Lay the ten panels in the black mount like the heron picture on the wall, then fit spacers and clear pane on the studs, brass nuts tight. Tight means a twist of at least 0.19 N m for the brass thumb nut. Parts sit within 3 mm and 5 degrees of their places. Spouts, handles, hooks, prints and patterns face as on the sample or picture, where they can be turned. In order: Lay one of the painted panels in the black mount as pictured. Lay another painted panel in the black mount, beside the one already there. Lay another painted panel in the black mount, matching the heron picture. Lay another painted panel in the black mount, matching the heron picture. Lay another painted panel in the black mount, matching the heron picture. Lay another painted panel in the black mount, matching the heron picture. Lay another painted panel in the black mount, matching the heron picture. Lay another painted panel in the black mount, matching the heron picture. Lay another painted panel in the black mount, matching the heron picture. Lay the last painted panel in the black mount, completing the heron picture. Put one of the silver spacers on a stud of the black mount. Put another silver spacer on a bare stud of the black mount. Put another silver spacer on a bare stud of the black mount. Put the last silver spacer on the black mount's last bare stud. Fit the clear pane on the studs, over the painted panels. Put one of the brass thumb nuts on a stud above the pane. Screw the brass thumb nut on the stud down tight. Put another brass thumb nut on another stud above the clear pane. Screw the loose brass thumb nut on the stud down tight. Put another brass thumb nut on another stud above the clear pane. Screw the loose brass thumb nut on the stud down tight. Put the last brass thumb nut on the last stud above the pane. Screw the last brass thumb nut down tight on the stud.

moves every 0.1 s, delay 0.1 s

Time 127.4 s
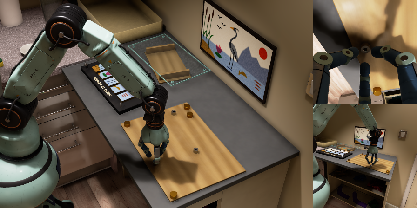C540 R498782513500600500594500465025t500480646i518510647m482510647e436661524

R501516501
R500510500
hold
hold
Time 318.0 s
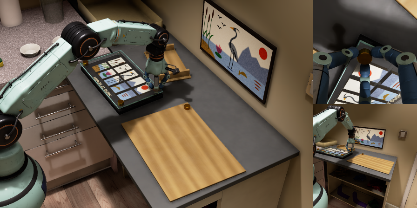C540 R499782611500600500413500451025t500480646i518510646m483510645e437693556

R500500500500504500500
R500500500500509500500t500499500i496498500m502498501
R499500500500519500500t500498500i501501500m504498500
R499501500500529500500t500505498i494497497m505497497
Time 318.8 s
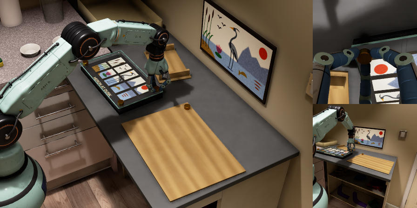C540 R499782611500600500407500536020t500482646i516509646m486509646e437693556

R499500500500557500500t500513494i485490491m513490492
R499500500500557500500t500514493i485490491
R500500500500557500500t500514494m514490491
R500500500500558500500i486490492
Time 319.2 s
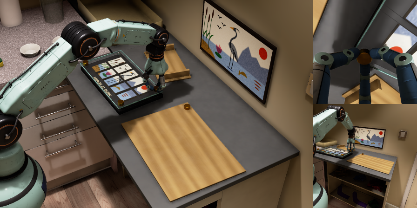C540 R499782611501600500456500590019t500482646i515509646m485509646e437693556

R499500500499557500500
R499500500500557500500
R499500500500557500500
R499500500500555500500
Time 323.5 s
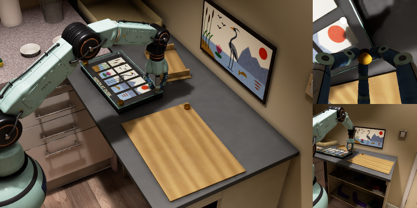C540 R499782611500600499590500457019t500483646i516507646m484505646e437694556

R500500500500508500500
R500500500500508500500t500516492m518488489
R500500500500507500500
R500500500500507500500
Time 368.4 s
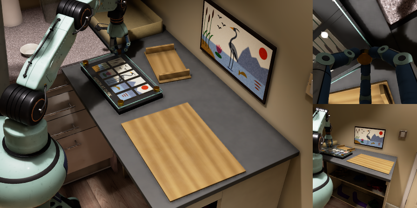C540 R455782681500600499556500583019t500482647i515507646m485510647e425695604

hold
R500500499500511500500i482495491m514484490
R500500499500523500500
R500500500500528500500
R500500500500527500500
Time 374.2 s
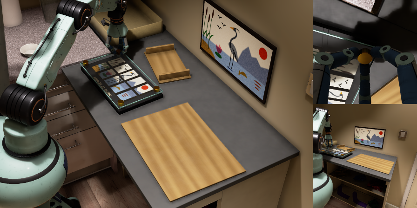C540 R456782681500600499595500531023t500480647i517509647m484509647e425695604

R500500500500508500500t500512496i489494494m513493493
R500500500500507500500t500517493i481490489m520488488
R500500500500507500500t500514493i483491490m518489489
R500500500500507500500t500514493i482492490m517487489
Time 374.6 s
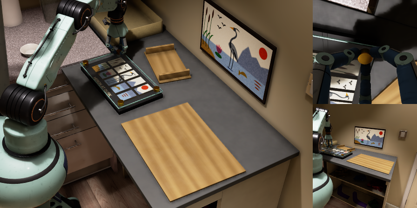C540 R456782681500600499598500522019t500482646i516508646m486510646e425695604

R500500501500507500500t500516492i479491488m519486487
R500499501500506500500i479492488m518485487
R500499500500504500500
R500500500500503500500i479493489m518484487
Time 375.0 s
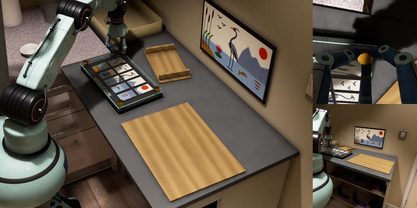C540 R456782681500600499599500513019t500483646i516507645m487511646e425695605

hold
R500499500500502500500
R500499500500503500500
R500500500500505500500
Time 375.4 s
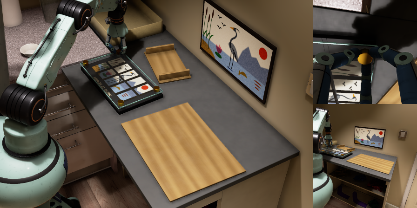C540 R456782681500600499600500509019t500483646i516507646m487511646e425695605

R500500500500507500500i479494489m517483487
R500499500500507500500
R500499500500507500500
R500500500500508500500
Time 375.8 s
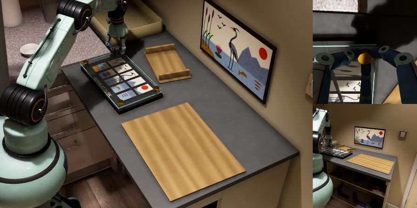C540 R456782681500600499600500499019t500483646i516508646m486510646e425695605

R500500500500507499500
R500499500500505499500
R500499501500504500500
R500500501500503500500i478494489m516483488
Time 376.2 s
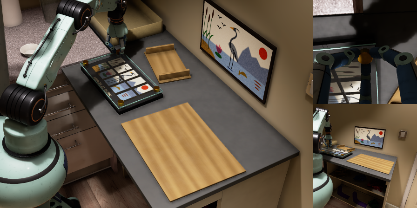C540 R456782681500600499600500491019t500483646i516508646m487510646e425695604

R500500500500503500500
R500499500500503500500
R500500500500503500500
hold
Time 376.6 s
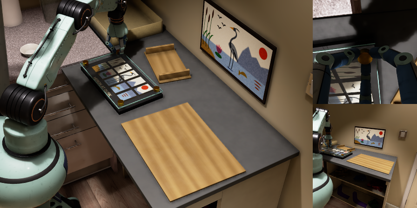C540 R456782681500600499599500487018t500483646i516508646m487510646e425695605

R500499500500503500500i478495489
R500500500500503500500
R500500500500503500500
R500499500500503500500
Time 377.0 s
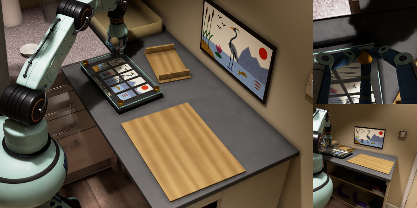C540 R456782681500600499599500484018t500483646i516508646m487510646e425695605

R500500500500503500500
R500500500500503500500
R500499500500503500500i478496489m515482488
R500500500500503500500
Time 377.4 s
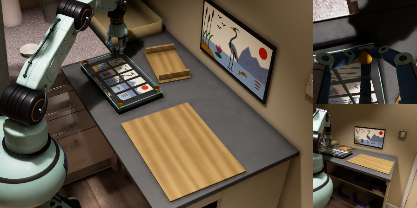C540 R456782681500600499598500480018t500483646i516508646m487510646e425695605

R500500500500503500500
R500499500500503500500
R500500500500503500500
hold
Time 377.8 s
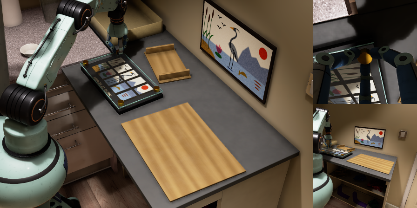C540 R456782681500600499597500477018t500483646i515509646m486509646e425695605

hold
R500500500500503500500
R500500500500505500500
R500500500500505500500
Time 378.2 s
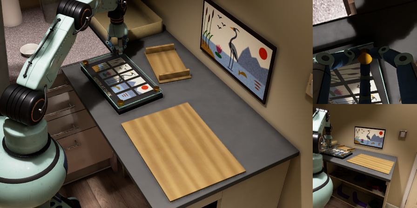C540 R456782681500600499597500474018t500483646i515509646m486509646e425695604

R500500500500506500500
R500500500500506500500
R500500500500505500500
hold
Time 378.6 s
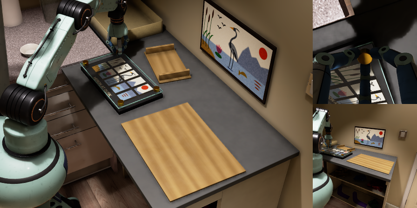C540 R456782681500600499594500467018t500483646i515509646m486509646e425695604

R500499500500502500500
hold
R500500500500500500500i478496489
hold
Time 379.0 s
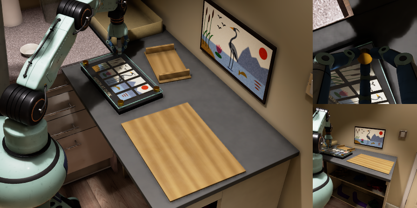C540 R456782681500600499594500466018t500483646i515509646m486509646e425695604

hold
Rt501517492
hold
Rt501514493i481495491m515488491
Rt500506497i492499497m506494497
Rt500499500i501500500m499500500
Rt500497500i502501500m497501500
Rt500495500i503503500m496501500
Rt500486500i512508500m486507500
Rt500475500i522514500m477512500
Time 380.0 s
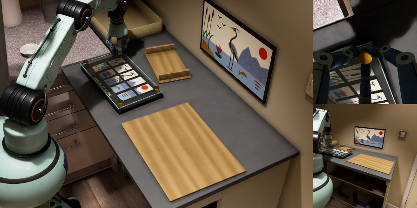C540 R456782681500600499594500466025t500479646i518510646m484511646e425695604

Rt500467500i530517500m470517500
Rt500464500i533519500m467518500
Rt500462500i534519500m466519500
Rt500473499i524514499
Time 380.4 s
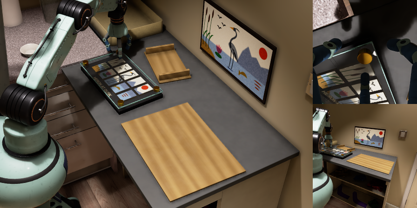C540 R456782681500600499594500466093t500444647i547527647m454527647e425695604

Rt500487499m486508499
Rt500496499
Rt500499500
hold
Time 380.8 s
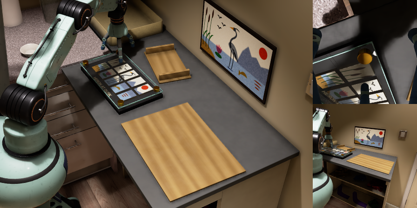C540 R456782681500600499594500466142t500418647i571541646m429541647e425695604

hold
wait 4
R500499500
R500494500
R500487499
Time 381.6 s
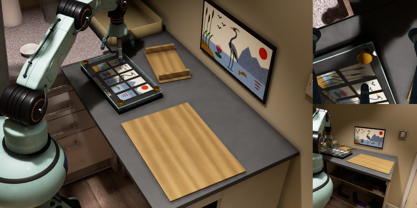C540 R456781681500600499594500466142t500418647i571541646m429541647e425695604

R497475494
R494464486501500500500
R489461474
R485464463
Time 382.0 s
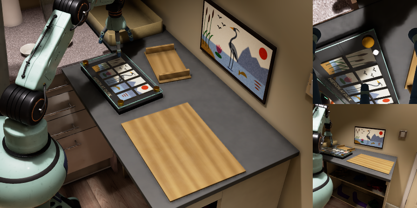C540 R454769677500600500594500466142t500418647i571541646m429541647e424687600

R482467457
R481469455
R482472457499500500500
R484475461
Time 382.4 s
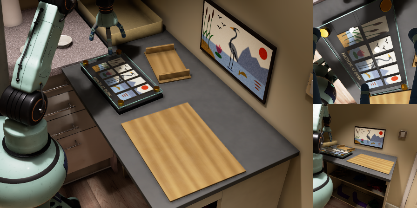C540 R445754656500600501594500466142t500418647i571541646m429541647e416663579

R488480470
R492487481
R496494491
hold
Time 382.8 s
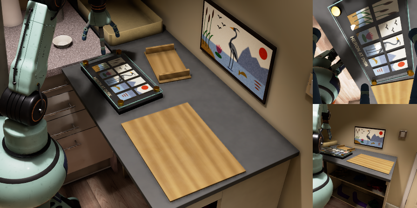C540 R441748647500600501594500466142t500418647i571541646m429541647e413657570

hold
hold
hold
hold
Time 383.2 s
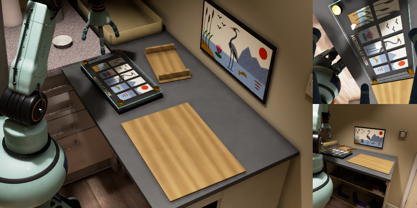C540 R441748647500600500594500466142t500418647i571541646m429541647e413657570

hold
hold
hold
hold
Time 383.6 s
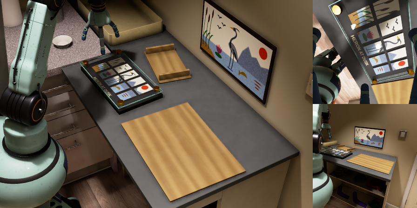C540 R441748647500600500594500466142t500418647i571541646m429541647e413657570

hold
hold
hold
hold
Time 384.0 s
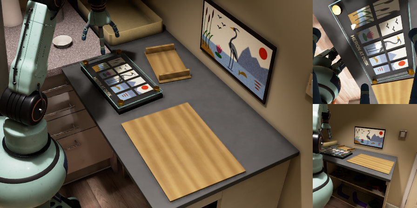C540 R441748647500600500594500466142t500418647i571541646m429541647e413657570

done
